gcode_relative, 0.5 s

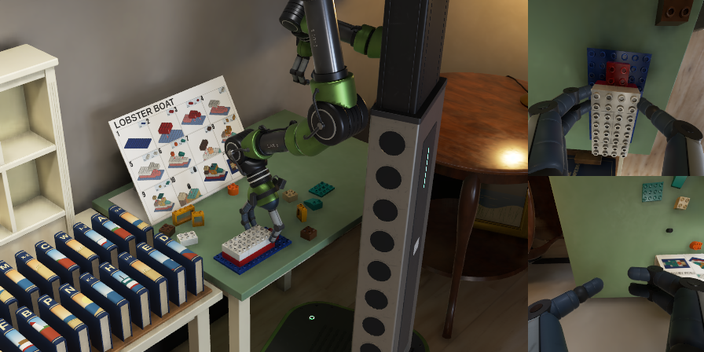R 260 -306 995, 0 0 -100, 26 97 0, 30, tips 0 -24 130, 12 23 131, -12 23 131. L 181 184 785, 2 -1 -100, -94 33 -3, 57, tips 0 36 143, 12 -38 146, -12 -38 146. Base. Camera -534 1718 1967, 36 -78 -51, -91 -42 1

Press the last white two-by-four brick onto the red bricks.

T1 G91 G1 X0.7 Y0.6 Z0.0 A0.0 B0.0 C0.0 S30.3
T2 G91 G1 X0.4 Y0.6 Z1.9 A0.0 B0.0 C0.0 S66.7
T2 M100 (thumb) 0.0 29.5 6.4
T2 M100 (index) 0.0 -26.1 3.6
T2 M100 (middle) 0.0 -26.1 4.5
